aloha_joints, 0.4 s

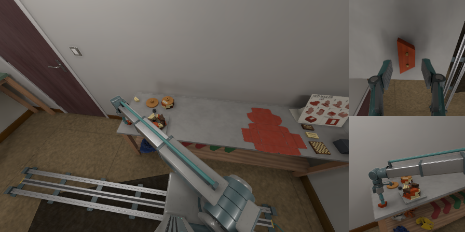R joints -53 82 196 196 0 -82 -41, 559 673 58, 0 0 -100, -100 -8 0, 51. Torso joints 552. Base. Camera 28 180 899, 60 8 -80, 14 -99 0
[-0.924, 1.427, 0.196, 0.196, -0.003, -1.425, -0.724, 0.53, 0.552, 0.000, 0.000, 0.000]

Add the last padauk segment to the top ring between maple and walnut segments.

[-0.923, 1.390, 0.199, 0.199, -0.002, -1.388, -0.717, 0.53, 0.552, 0.000, 0.000, 0.000]
